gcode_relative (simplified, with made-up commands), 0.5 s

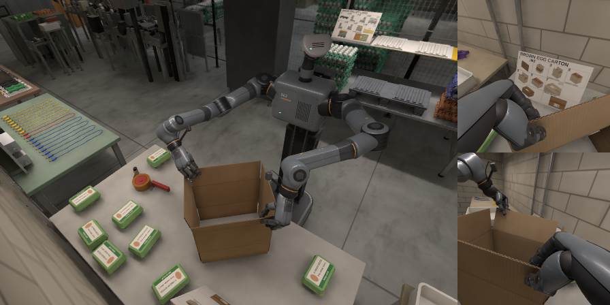R 718 -168 384, -27 42 -86, 70 70 12, 2, tips 17 35 124, 24 54 125, 6 54 125, -13 53 122. L 753 196 377, 21 -50 -84, -68 -69 24, 3, tips 19 -25 123, 23 -44 122, 6 -45 122, -12 -46 119. Base. Camera 1180 390 1154, -57 -46 -68, -60 80 -4

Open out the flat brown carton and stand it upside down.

T1 G91 G1 X0.0 Y0.0 Z0.0 A0.0 B0.0 C0.0 S31.6
T1 M100 (thumb) -0.1 -11.6 0.1
T1 M100 (index) 1.4 15.9 0.2
T1 M100 (middle) 0.0 16.6 0.0
T1 M100 (ring) -2.2 20.1 -1.3
T2 G91 G1 X0.0 Y0.0 Z0.0 A0.0 B0.0 C0.0 S38.3
T2 M100 (thumb) -1.7 9.6 0.6
T2 M100 (index) 3.0 -25.0 1.5
T2 M100 (middle) 0.0 -20.9 1.9
T2 M100 (ring) -2.4 -23.1 1.8
